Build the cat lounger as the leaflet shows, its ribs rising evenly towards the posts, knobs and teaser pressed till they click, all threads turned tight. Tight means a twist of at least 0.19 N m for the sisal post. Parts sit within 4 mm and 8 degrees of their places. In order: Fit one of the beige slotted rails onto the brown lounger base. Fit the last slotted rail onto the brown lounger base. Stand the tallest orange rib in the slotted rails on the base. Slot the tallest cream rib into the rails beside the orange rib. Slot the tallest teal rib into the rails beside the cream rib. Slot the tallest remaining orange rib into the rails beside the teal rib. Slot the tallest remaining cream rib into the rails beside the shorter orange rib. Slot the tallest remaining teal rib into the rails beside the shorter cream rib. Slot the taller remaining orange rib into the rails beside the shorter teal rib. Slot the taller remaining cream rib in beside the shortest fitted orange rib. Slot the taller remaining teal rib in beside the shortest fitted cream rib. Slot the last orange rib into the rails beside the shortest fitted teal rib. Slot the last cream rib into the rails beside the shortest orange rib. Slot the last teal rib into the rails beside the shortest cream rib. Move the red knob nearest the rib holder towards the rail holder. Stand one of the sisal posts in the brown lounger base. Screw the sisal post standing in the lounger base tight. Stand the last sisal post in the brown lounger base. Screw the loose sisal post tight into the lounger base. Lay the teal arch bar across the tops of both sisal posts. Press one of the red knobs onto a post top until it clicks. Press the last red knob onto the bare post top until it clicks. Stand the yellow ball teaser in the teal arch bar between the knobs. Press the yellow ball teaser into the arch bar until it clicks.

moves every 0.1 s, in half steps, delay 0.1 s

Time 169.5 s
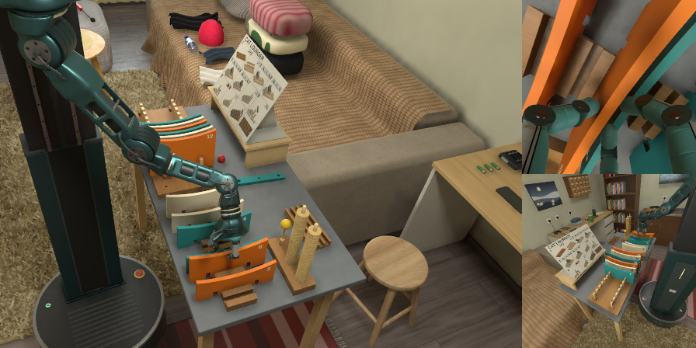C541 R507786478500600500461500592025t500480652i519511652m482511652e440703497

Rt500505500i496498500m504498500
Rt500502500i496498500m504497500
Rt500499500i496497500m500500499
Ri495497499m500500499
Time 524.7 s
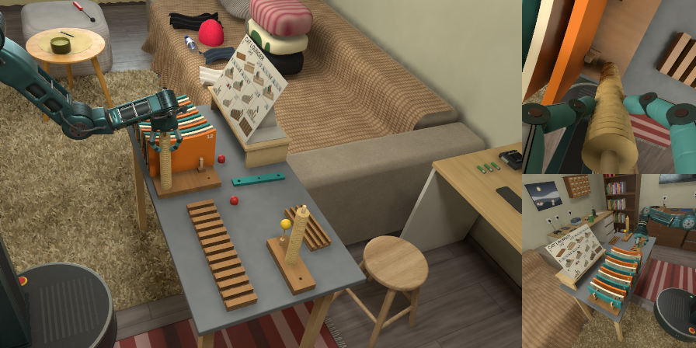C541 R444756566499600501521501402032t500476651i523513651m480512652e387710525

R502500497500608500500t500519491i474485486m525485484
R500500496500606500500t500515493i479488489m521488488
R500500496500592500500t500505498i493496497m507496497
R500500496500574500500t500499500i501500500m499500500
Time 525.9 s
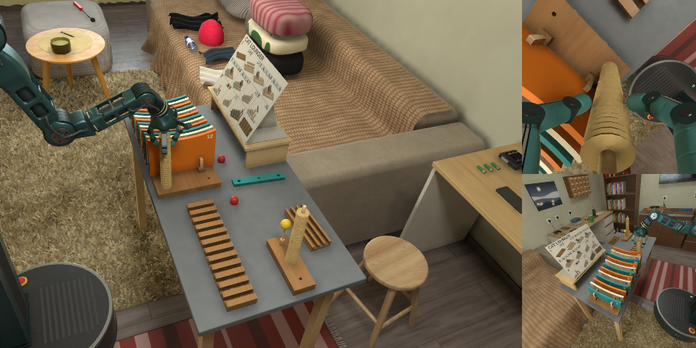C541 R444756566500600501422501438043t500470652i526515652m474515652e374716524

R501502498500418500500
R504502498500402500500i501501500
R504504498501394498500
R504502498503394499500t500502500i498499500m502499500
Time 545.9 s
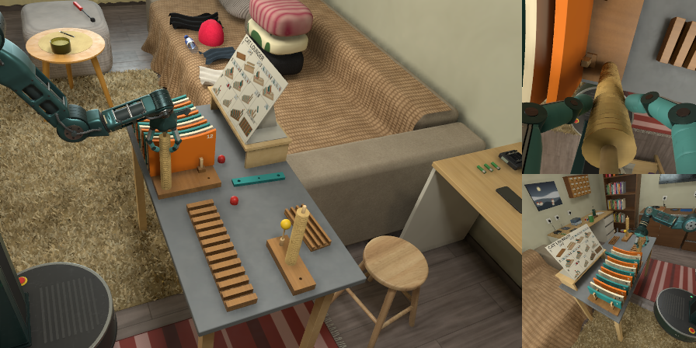C541 R444756566500600501520501402038t500472652i524514652m477513652e386710525

R501500498502432501500t500504499i495497498m505497498
R501500498502484501500t500514495i483490492m517490492
R501502498499538502500t500522490i474485484m526485484
R501502498499580502500t500516493i479488489m520488489
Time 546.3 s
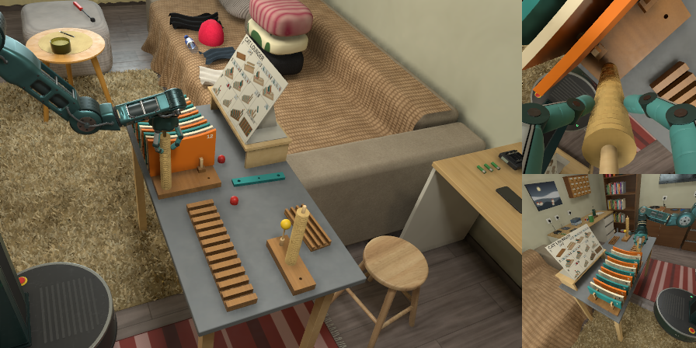C541 R444756566500600501561501421034t500475652i523513652m479512652e393706527

R501500498500600500500t500514494i481489490m518490490
R501500498500606500500t500515494i480489490m519489490
R501500498500606500500t500517492i478487488m521488488
R501500498500606500500t500519491i475486486m524487486
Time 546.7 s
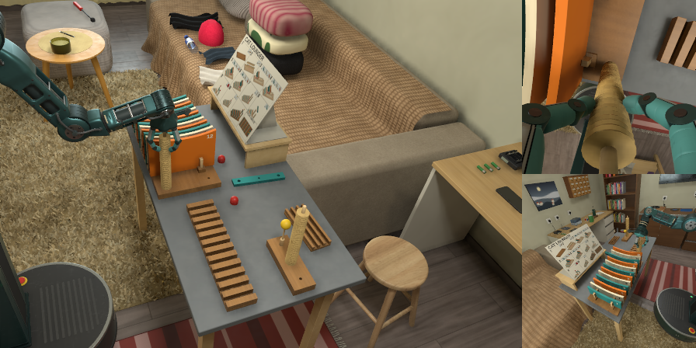C541 R444756566499600501501501400032t500475652i522513651m480512651e384712524

R501500498500606500500t500520490i474485485m525486485
R501500498500592500500
R501500498500574500500t500520491i475486486
R502500497500544500500t500517492i477487488m522488487
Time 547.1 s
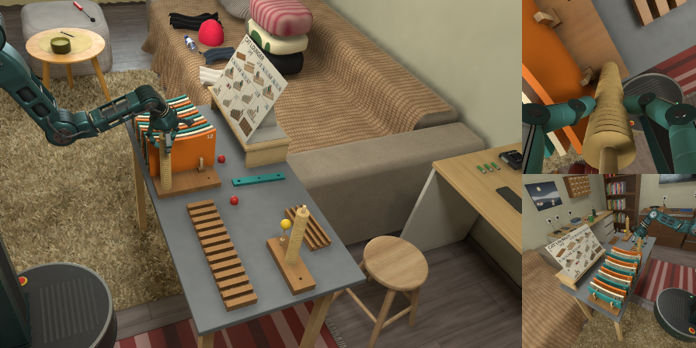C541 R444756566499600501435500424032t500475651i522513651m480512651e375716524

Rt500520491i475486486m525486485
Rm525486485
Rm525486485
Rt500515493i480489490m519489489
Rt500505498i493496497m507496497
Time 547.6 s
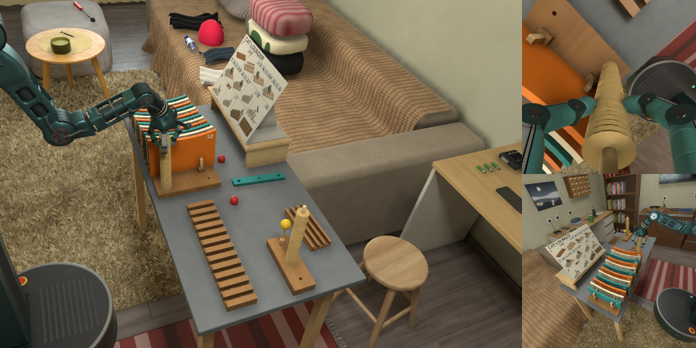C541 R444756566500600501422501438032t500475651i522513651m480512651e374716524

R500500496500496500500t500499500i501500500m499500500
R500500496500474500500t500499500
R500502496500446500500t500499500i501501500m499501500
R502502497500420500500t500499500i502501500m499501500
R502502497500402500500t500497500i503502500m497502500
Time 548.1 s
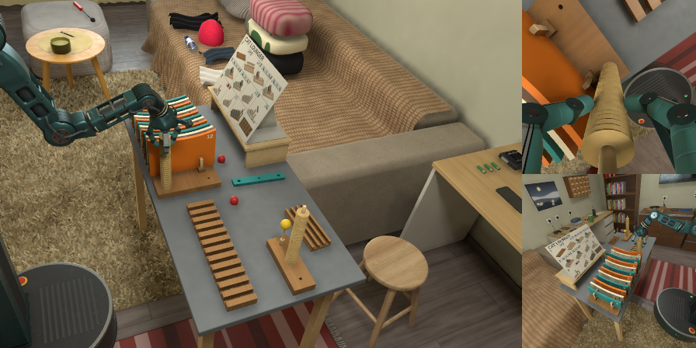C541 R444756566500600501435501424037t500473652i524514652m478513652e375716524

R501502498500394500500i502501500
R501502498502392501500t500502500i499499500m502499500
R503502499502392501500t500504501i497498501
R503502499500396500500
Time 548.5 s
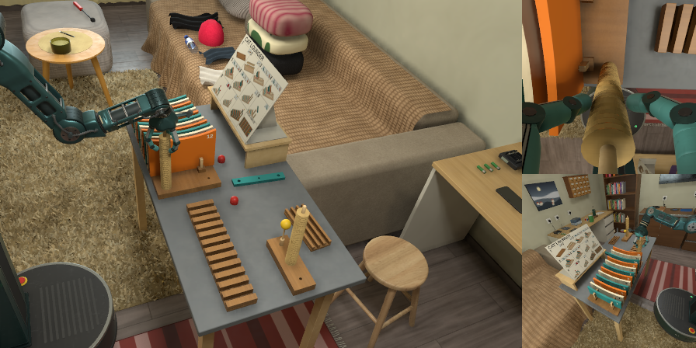C541 R444756566500600501501501400041t500471652i526515652m476514652e384712524

R501502498500408500500t500504500i497498500m503499500
R501502498502432501500t500505498i495497498m505497498
R501502498502484501500t500514494i483490492m516491492
R501502498500538500500t500520490i474485485m525486485
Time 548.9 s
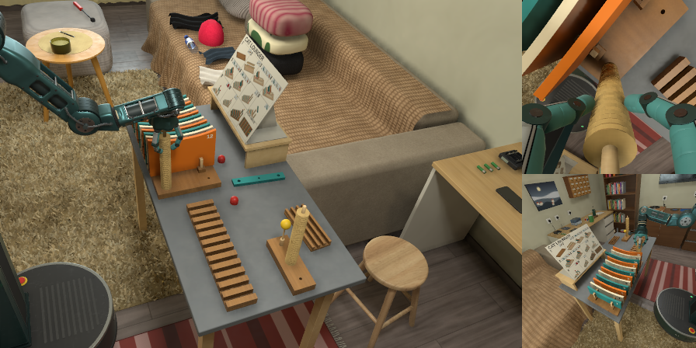C541 R444756566500600501561501421036t500474653i524514653m478513652e393705527

R501500498500580500500t500519491i476486487m523487487
R501500498499600502500t500518492i478487488
R501500498499608502500
R500502496500610500500
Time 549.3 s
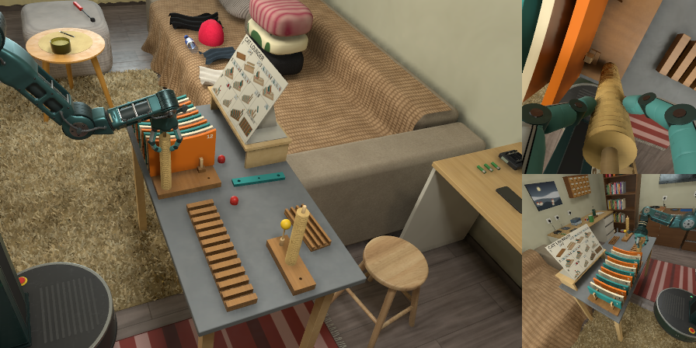C541 R444756566499600501522501402032t500476652i522513652m479512651e387710525

R502502497500610500500
R502502497500608500500m521488489
R504502498500596500500t500518492m520489489
R502502497501576498500t500517492m520489489
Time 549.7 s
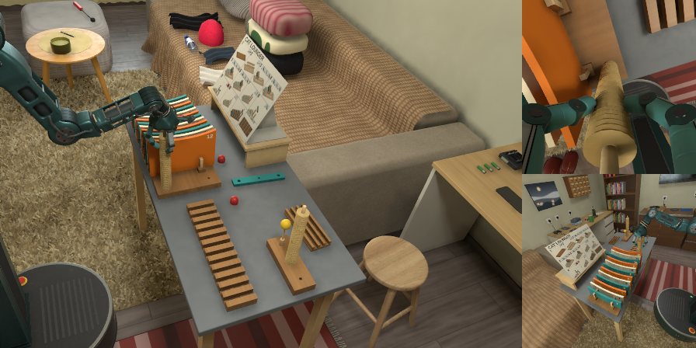C541 R444756566499600501449500414032t500475652i523513652m480511651e377715524

R502502497501546498500
R500502496500520500500i478488488
Ri478488488m522488488
Ri477487488m523488488
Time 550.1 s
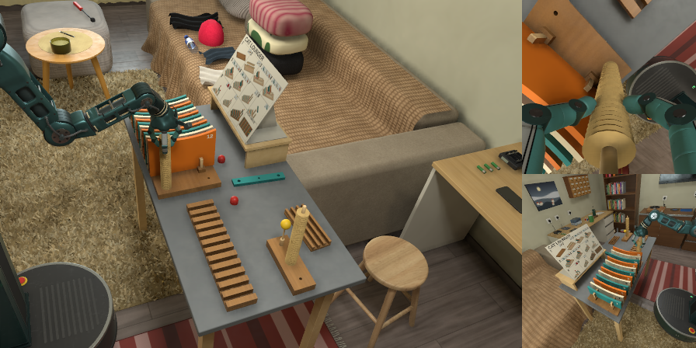C541 R444756566500600502422501437032t500476652i522513652m479512651e374716524

Rt500513494i482490491m518490491
Rt500505499i494497498m506497498
Rt500499500i501500500m499500500
Rt500499500
Rt500499500i501501500m499501500
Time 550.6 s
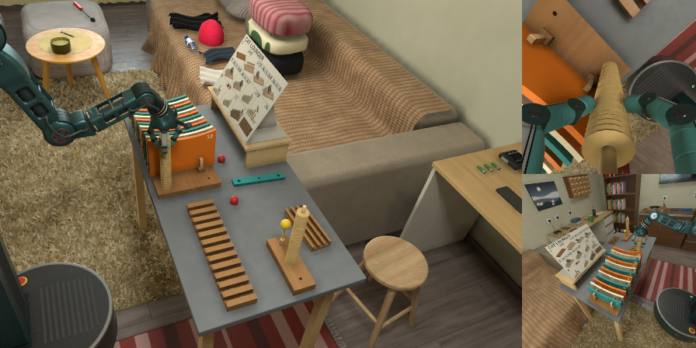C541 R444756566500600501422501438036t500474652i523513652m478513652e374716524

Rt500499500i502501500m498501500
Rt500495499i505503500m495503500
Rt500494499m495503500
Rt500495500
hold
